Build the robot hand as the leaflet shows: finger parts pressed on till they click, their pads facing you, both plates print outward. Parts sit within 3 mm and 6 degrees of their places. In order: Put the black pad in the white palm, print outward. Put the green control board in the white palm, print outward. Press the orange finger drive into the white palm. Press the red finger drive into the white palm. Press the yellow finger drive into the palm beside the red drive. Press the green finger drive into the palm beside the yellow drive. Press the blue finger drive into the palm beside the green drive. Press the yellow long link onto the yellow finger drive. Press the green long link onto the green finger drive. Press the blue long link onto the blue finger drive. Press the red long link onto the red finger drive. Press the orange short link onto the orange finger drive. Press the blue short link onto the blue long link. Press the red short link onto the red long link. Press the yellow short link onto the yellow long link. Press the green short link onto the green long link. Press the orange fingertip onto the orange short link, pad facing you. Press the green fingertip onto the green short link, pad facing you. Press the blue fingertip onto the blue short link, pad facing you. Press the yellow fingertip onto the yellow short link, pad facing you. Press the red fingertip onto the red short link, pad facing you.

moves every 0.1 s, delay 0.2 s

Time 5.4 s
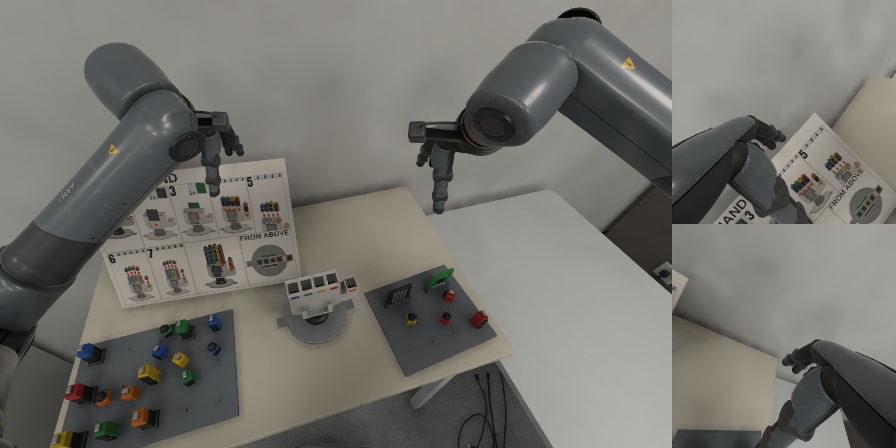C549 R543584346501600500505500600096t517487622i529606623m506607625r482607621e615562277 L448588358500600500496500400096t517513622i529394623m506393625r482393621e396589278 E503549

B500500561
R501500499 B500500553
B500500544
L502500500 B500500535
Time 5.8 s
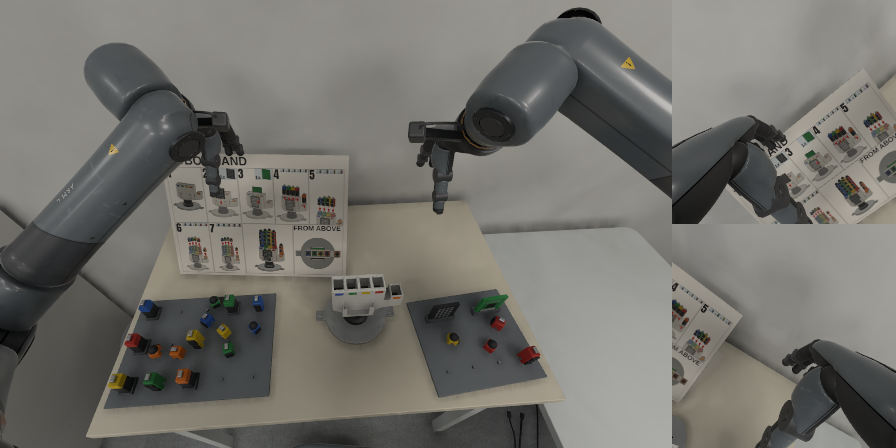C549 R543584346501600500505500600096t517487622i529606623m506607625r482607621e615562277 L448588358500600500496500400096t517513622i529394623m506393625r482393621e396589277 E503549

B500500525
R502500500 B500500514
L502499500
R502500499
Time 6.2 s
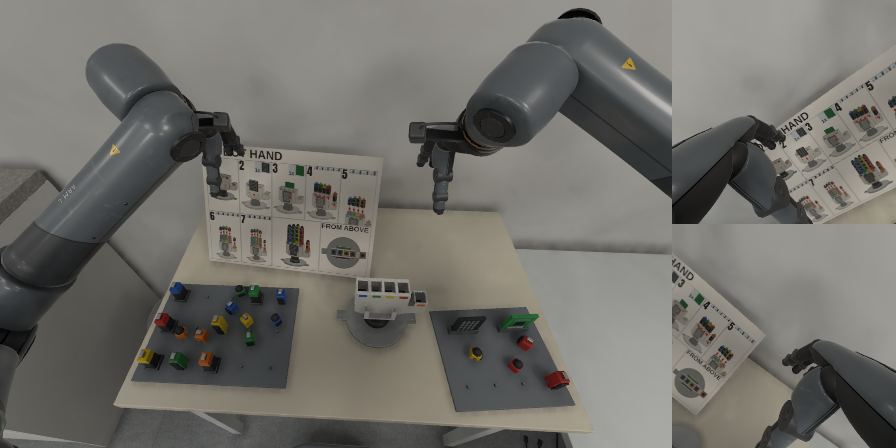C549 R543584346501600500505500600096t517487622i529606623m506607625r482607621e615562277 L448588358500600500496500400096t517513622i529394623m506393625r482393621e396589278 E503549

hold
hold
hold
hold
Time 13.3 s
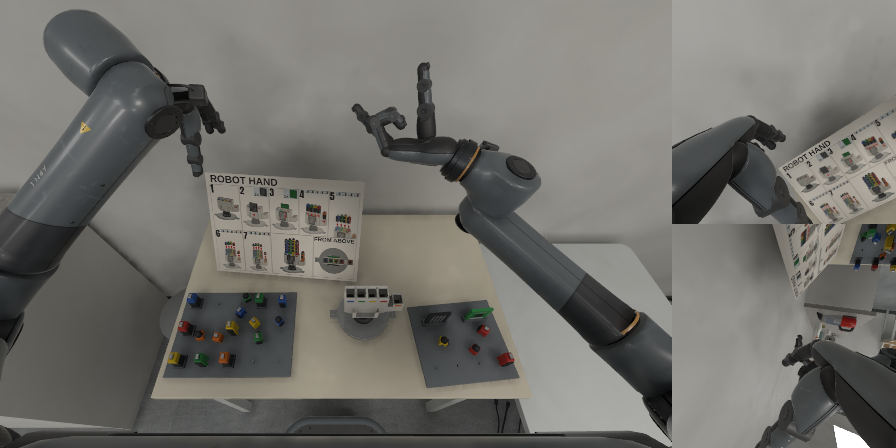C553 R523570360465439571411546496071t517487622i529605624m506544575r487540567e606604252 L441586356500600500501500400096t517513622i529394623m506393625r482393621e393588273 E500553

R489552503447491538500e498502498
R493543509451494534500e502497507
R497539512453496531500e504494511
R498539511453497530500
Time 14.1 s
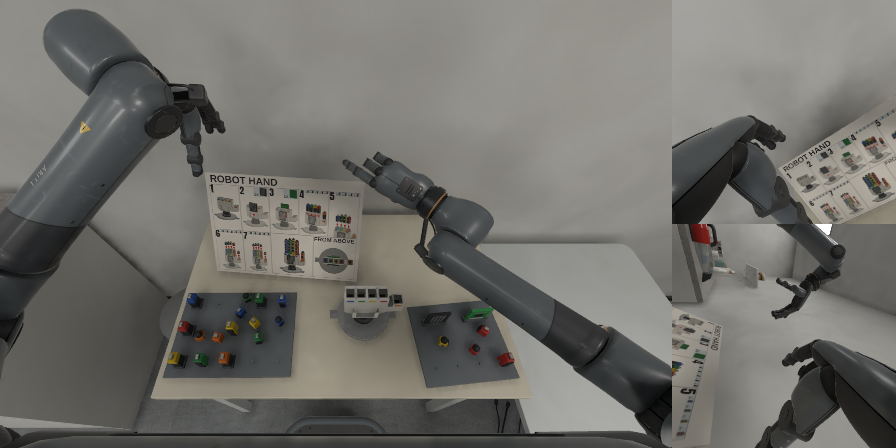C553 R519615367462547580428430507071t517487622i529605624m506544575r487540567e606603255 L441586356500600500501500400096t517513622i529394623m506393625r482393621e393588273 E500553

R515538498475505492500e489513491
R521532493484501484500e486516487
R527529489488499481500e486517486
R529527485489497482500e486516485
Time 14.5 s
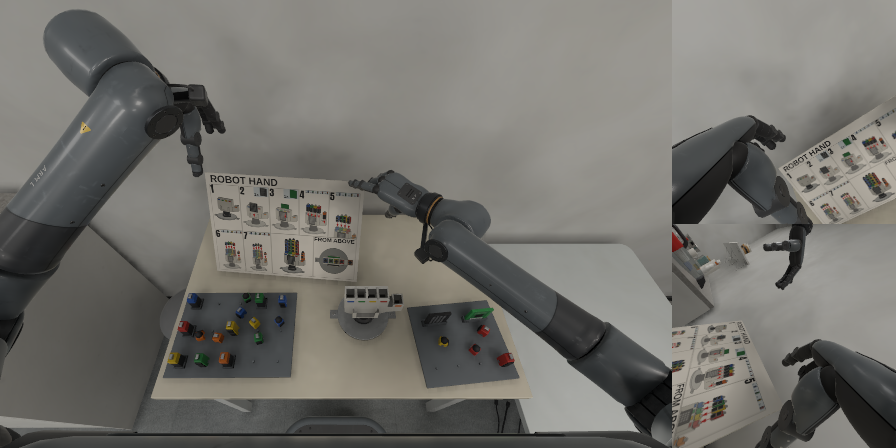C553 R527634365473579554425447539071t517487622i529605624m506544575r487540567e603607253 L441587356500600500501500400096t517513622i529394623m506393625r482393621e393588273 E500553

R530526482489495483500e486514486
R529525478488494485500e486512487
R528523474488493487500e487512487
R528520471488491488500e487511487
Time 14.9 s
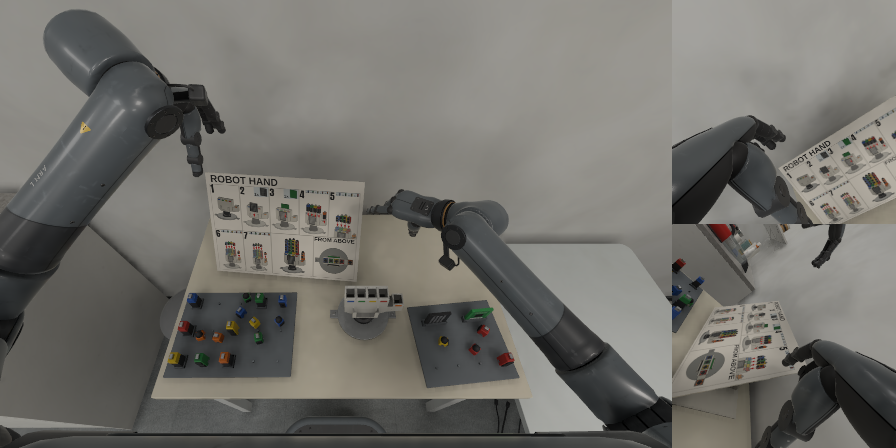C553 R540646356489592539412473540071t517487622i529605624m506544575r487540567e597613247 L441587356500600500501500400096t517513622i529394623m506393625r482393621e393588273 E500553

R527517470489491490500e488509488
R525515469489491492500e489507488
R523514469489490494500e489507490
R521512469490490495500e490506491
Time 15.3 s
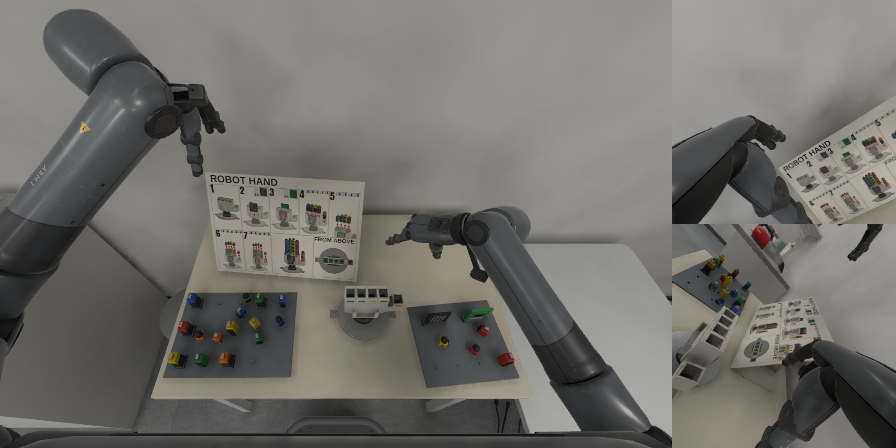C553 R552654342498597523405491529071t517487622i529605624m506544575r487540567e592617241 L441586356500600500501500400096t517513622i529394623m506393625r482393621e393588273 E500553

R519510470491491496500e491505491
R517508472492491497500e491504492
R515506474492492498500e492504493
R513505476493493499500e493503494
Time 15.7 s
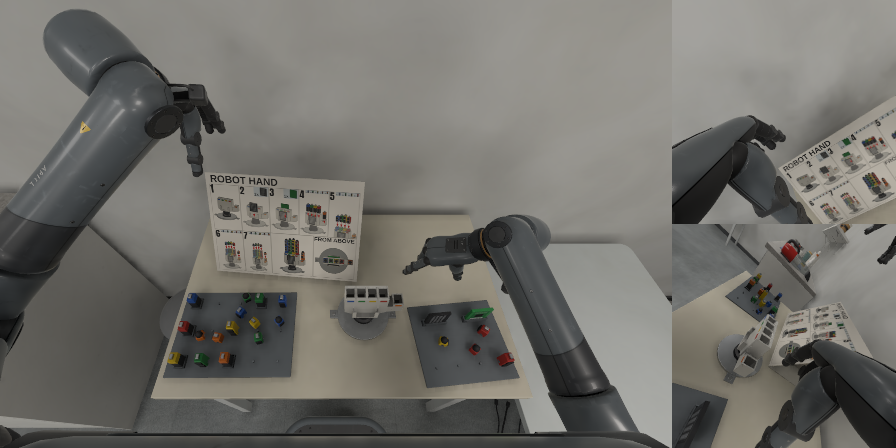C553 R560658328500599510401499516071t517487622i529605624m506544575r487540567e587619236 L441586356500600500501500400096t517513622i529394623m506393625r482393621e393588273 E500553

R511504479494494500500e495502495
R509503483495495500500e496502496
R508502486496496500500e496502497
R506501490497497500500e497501498
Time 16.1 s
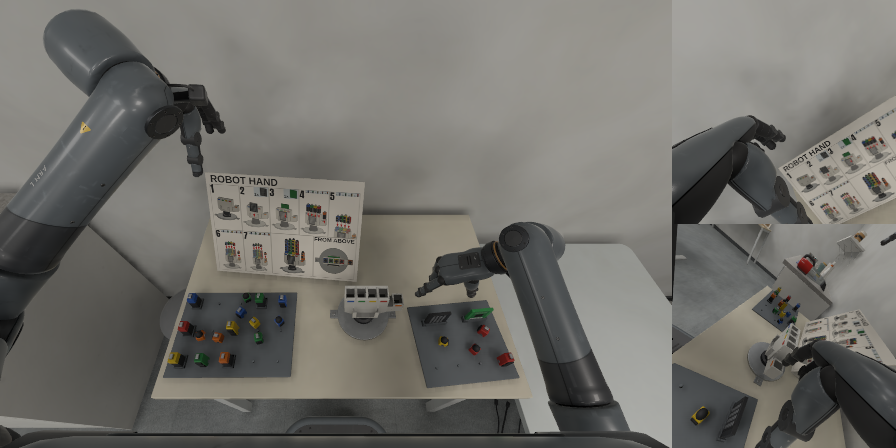C553 R564660320500600503400500509071t517487622i529605624m506544575r487540567e585620233 L441586356500600500501500400096t517513622i529394623m506393625r482393621e393588273 E500553

R503501493498498500500e498500499
hold
hold
R500500500
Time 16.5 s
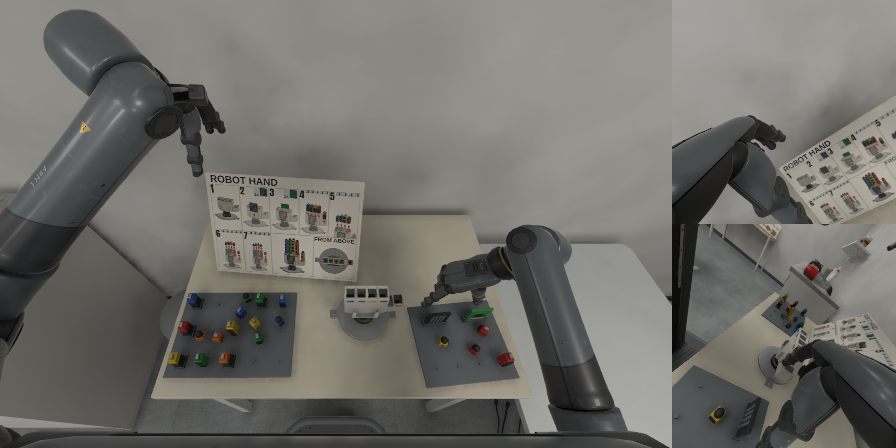C553 R566660317500600500400500505071t517487622i529605624m506544575r487540567e584621232 L441587356500600500501500400096t517513622i529394623m506393625r482393621e393588273 E500553

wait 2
R500501500503500500500t500505501i499490501
R500504500506500500500t500510502i499485502
R500508499508500501500t500510501i499486501
R500512498509500501500t500509500i500494500
R500515498511500501500t500505500i500497500
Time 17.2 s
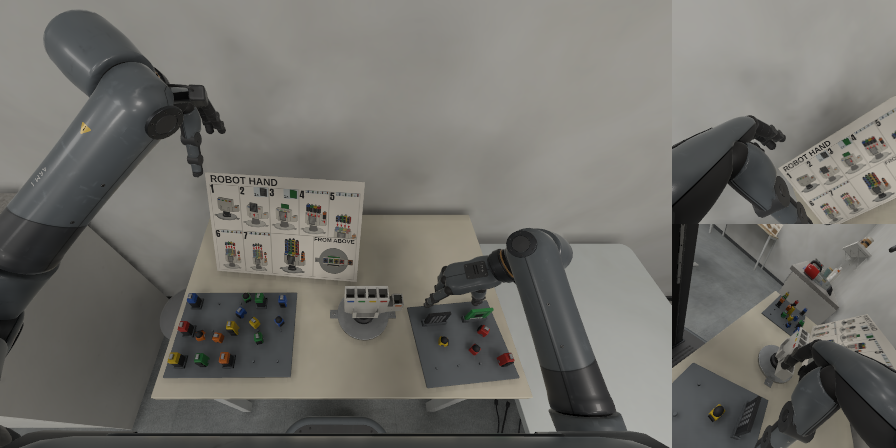C553 R566661317500600506400499505058t517494623i528593625m506544575r487540567e583621228 L441587356500600500501500400096t517513622i529394623m506393625r482393621e393588273 E500553

R500516498512500501500t500506500
R500516499511500501500t500505501i500495500
R500516499510500501500t500503500i500499500
R500514499507500500500i500501500
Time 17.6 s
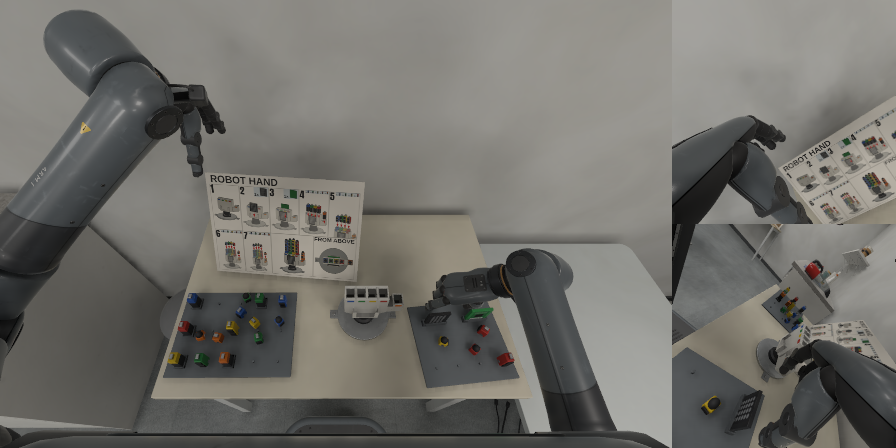C553 R566669317498597524400496505046t517503624i527588625m506544575r487540567e580621221 L441587356500600500501500400096t517513622i529394623m506393625r482393621e393588273 E500553

R500511499
R499506500500500500500i500501500
hold
hold
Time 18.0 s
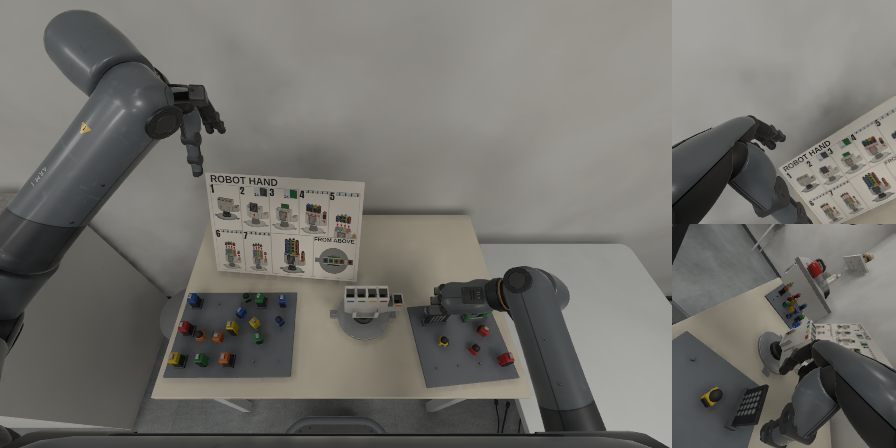C553 R566674317498596529400496504046t517504624i527588625m506544575r487540567e579621219 L441587356500600500501500400096t517513622i529394623m506393625r482393621e393588273 E500553

hold
R502508500
R503517501e496502504
R502520501500500501500
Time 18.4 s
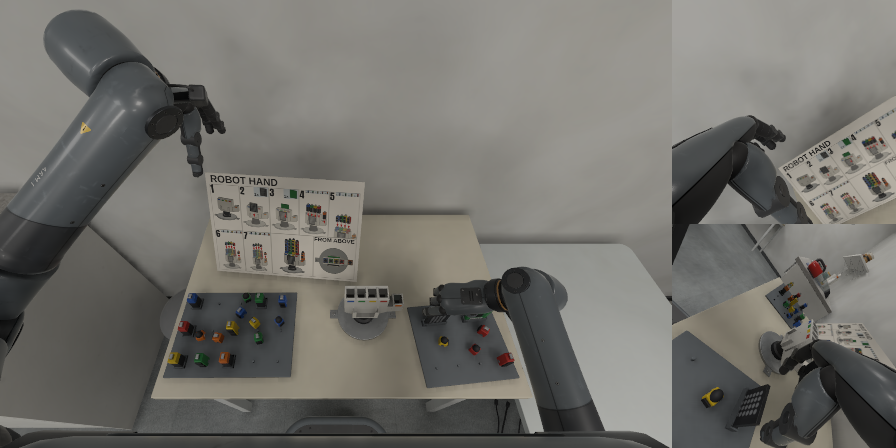C553 R566675317497596529400496504046t517504624i527588625m506544575r487540567e579621219 L441587356500600500501500400096t517513622i529394623m506393625r482393621e393588273 E500553

R500518501t500502500i500498500
R500511500t499508500i499492500
Rt500511500i499489500
R500500499t500511500i499490500
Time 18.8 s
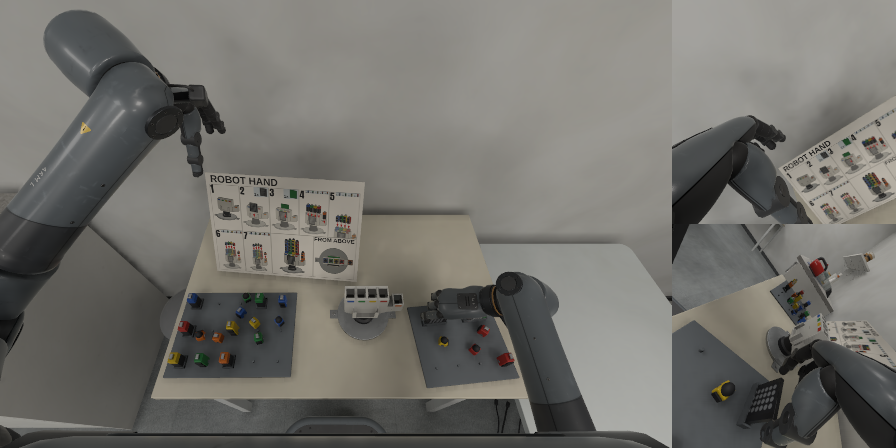C553 R567682317497596529400495504039t517508624i527584625m506544575r487540567e578622221 L441587356500600500501500400096t517513622i529394623m506393625r482393621e393588273 E500553

Rt500501500i500498500
Rt500504500i499495499m500500498r500501498
Rt501508500i500491499m500500497r500500497
Rm500500497r500500497
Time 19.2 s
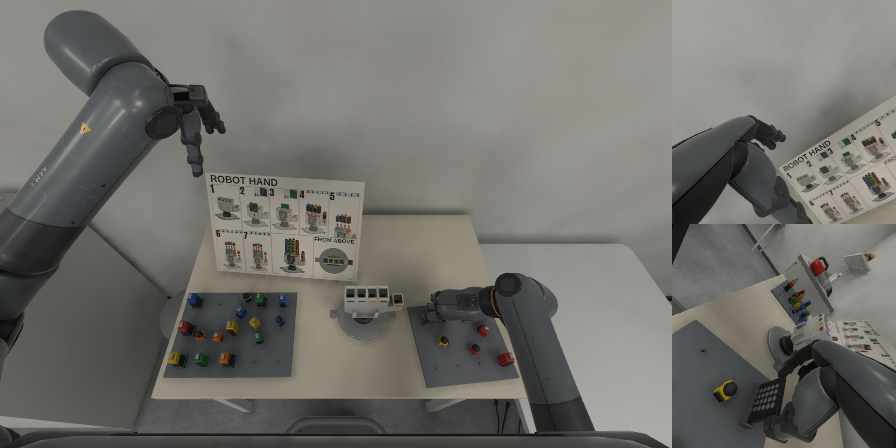C553 R567682317497596529400495504034t516511624i527580625m506544574r487540566e578622221 L441587356500600500501500400096t517513622i529394623m506393625r482393621e393588273 E500553

R500498500t501512499i499490499m500500497r500500497
R500488500m500500497r500500497
R498476500i499489499m500500497r500500497
R486467498500502500500t502511499m500500497r500500497
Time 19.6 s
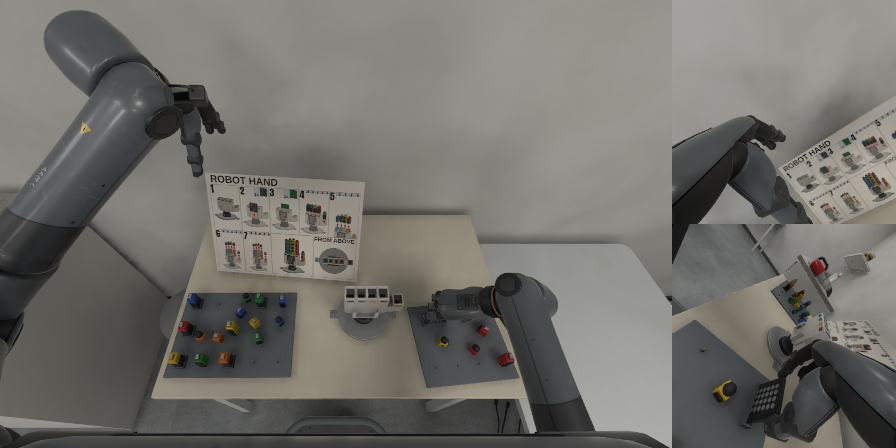C553 R567680317497596529400495504033t516512624i526579625m506544570r487540562e578622220 L441587356500600500501500400096t517513622i529394623m506393625r482393621e393588273 E500553

R471464497500503500500e488501489
R456469495500503500500m500500497r500501497e481503489
R446477494500503500500e481502489
R443481494500503500500m500500497r500501498e492499490
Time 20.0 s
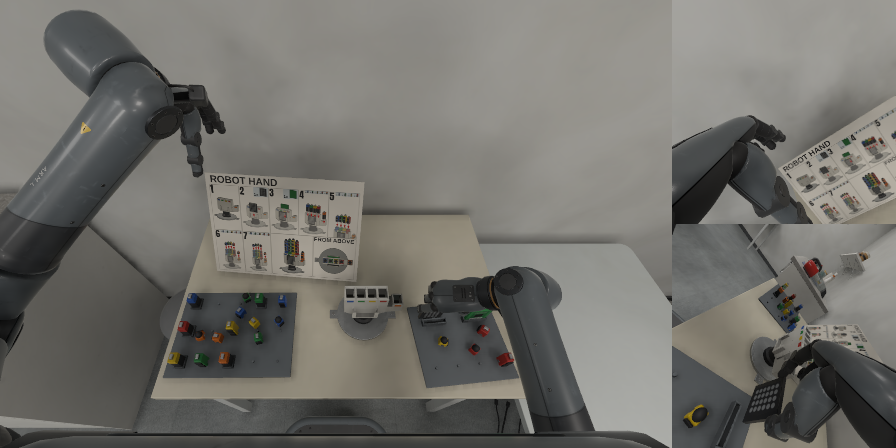C553 R552665316498596529400495508033t516513624i526579625m506544567r487541559e573622216 L441586356500600500501500400096t517513622i529394623m506393625r482393621e393588273 E500553

R444483493500503500500e492500493
R445483493500503500500e496500497
R448484495m500501499r500501499e496501502
R463494505501501501500e494504510
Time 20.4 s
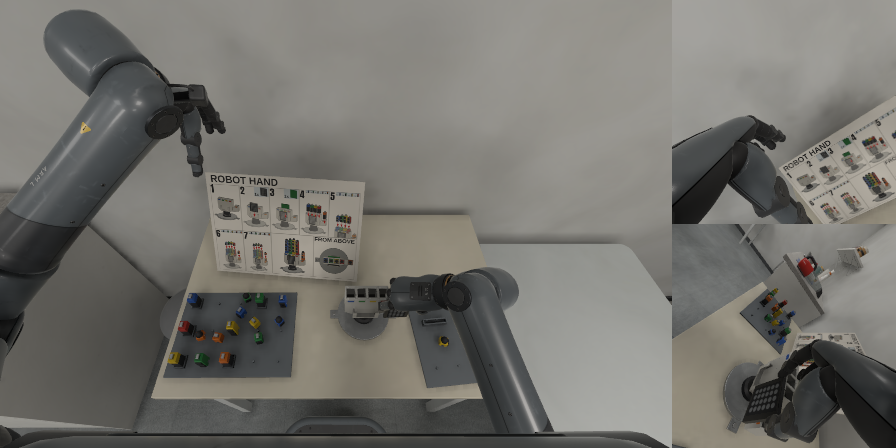C553 R527658312500596529401496513033t516513624i526579625m506544564r487542557e570622213 L441586356500600500501500400096t517513622i529394623m506393625r482393621e393588273 E500553

R480504514501501501500e500505517
R493505512500501500500e504503513
R500502505
hold
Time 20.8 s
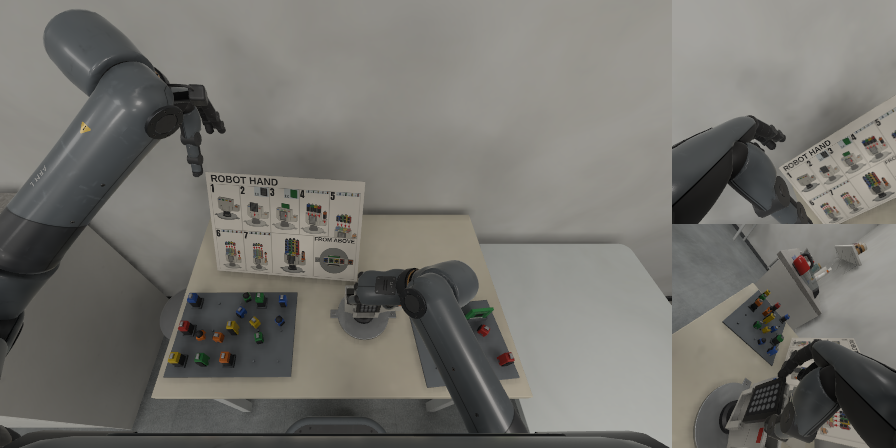C553 R520658316500596529401496515033t516513624i526579625m506545564r486542556e570623218 L441587356500600500501500400096t517513622i529394623m506393625r482393621e394588273 E500553

hold
hold
hold
R500501500501500500500
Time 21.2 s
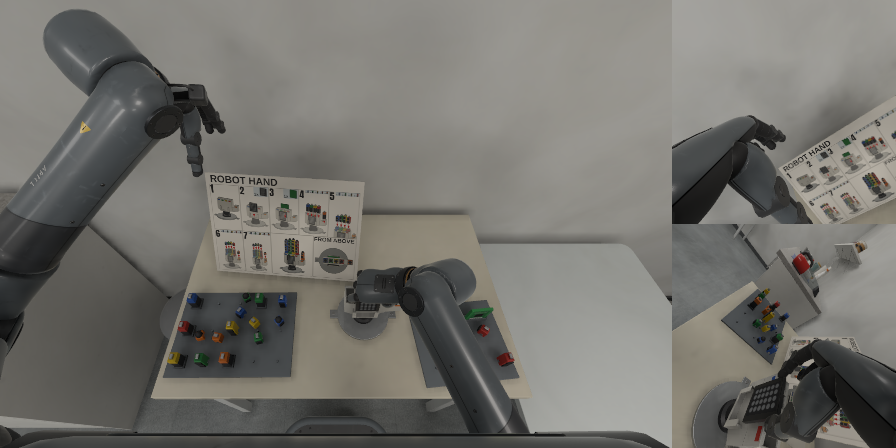C553 R520658316500595530401495515033t516513624i526579625m506545564r486542556e570623219 L441586356500600500501500400096t517513622i529394623m506393625r482393621e393588273 E500553

R500503500502500501500
R501504499504500501500
R501504499504500500500
R500504499504500500500
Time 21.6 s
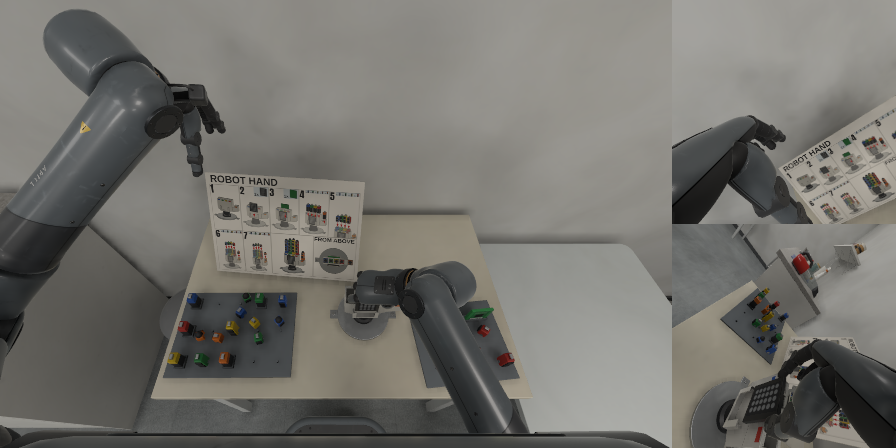C553 R520659316499594533401494514033t516513624i526579625m506545564r486542556e570623216 L441586356500600500501500400096t517513622i529394623m506393625r482393621e393588273 E500553

R499504500504500501500
R499504500503500501500
R500505499
R500505499
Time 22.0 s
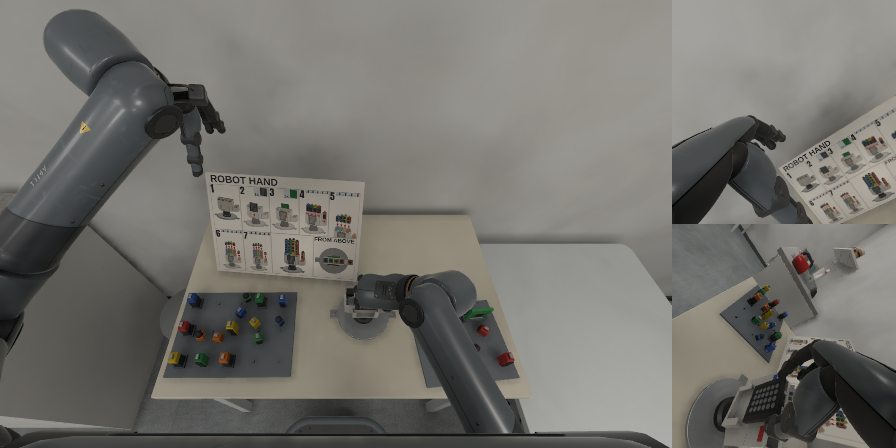C553 R520661316498593538401493514033t516513624i526579625m506545564r486542556e570622214 L441586356500600500501500400096t517513622i529394623m506393625r482393621e394588273 E500553

R500504500
R500503500
R500504500
R500505500
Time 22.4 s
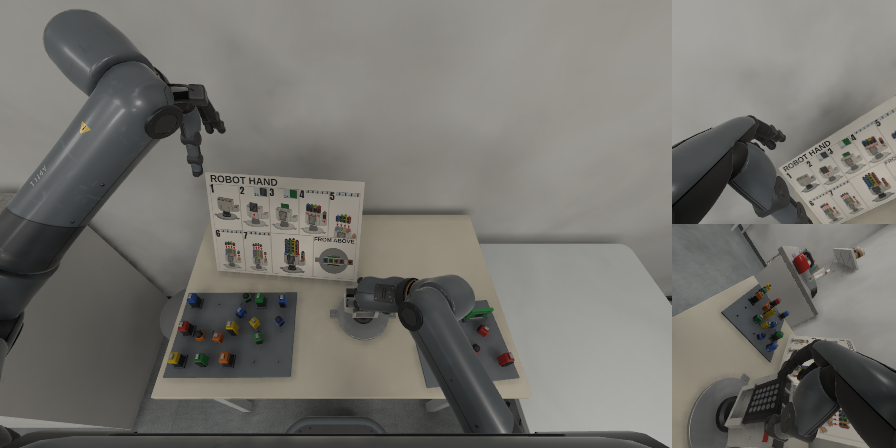C553 R520663316498593538401493514033t516513624i526579625m506545564r486542556e570622214 L441586356500600500501500400096t517513622i529394623m506393625r482393621e393588273 E500553

R500504500
R500503500
hold
hold
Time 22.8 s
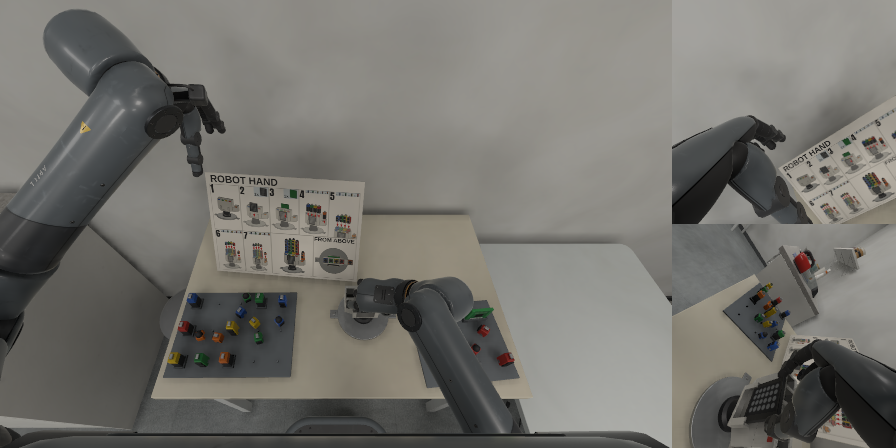C553 R520665316498593538401493514033t516513624i526579625m506545564r486542556e570622214 L441586356500600500501500400096t517513622i529394623m506393625r482393621e393588273 E500553

hold
R500500500t503509499i499491499
R500502500499500500500t503507499i499492499
R500504501t502506499i499493499
R500505501498500499500t502506500i499494499m500500501r500500501
R500506500t502506500m500500502r500500502
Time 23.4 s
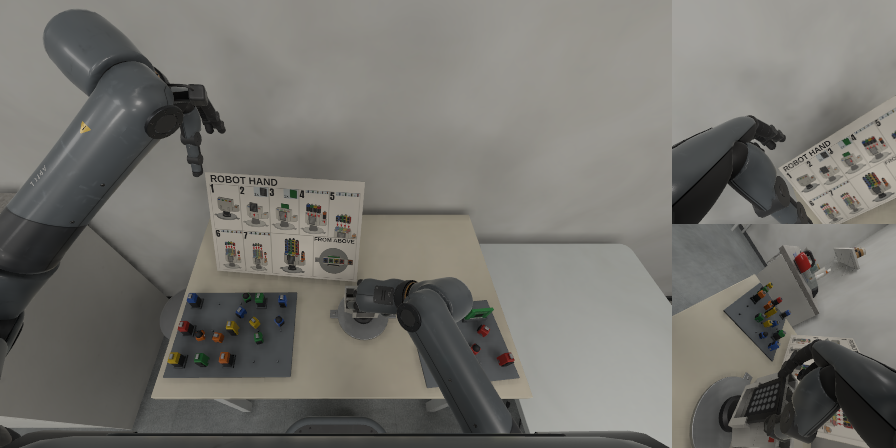C553 R520665317498593537401493514034t517512623i526579625m506545564r486542556e570622214 L441586356500600500501500400096t517513622i529394623m506393625r482393621e393588273 E500553

R500506500499500500500t502505500i500495500
R500505499m500499502r500499502
R500505499m500499502r500499502
R500506499
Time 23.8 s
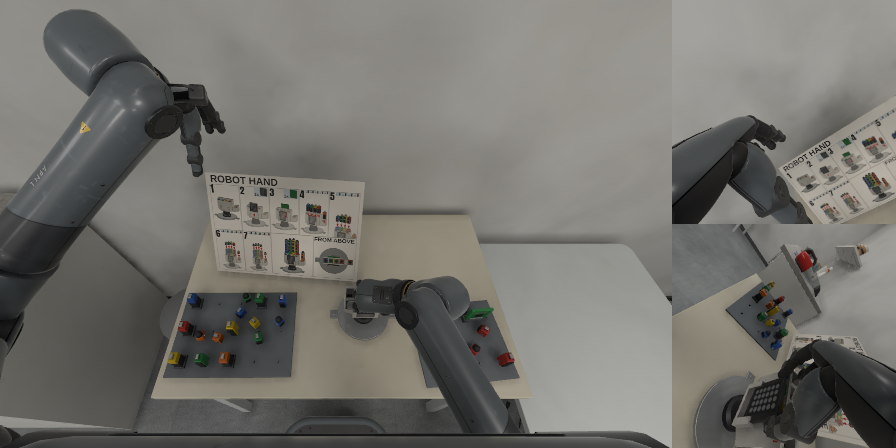C553 R520668317499593536401494514034t517511623i527579625m506545566r487542558e570622215 L441586356500600500501500400096t517513622i529394623m506393625r482393621e393588273 E500553

R500506499499500500500m500500502
R500506499i500496499r500500501
R500506500
R500505500
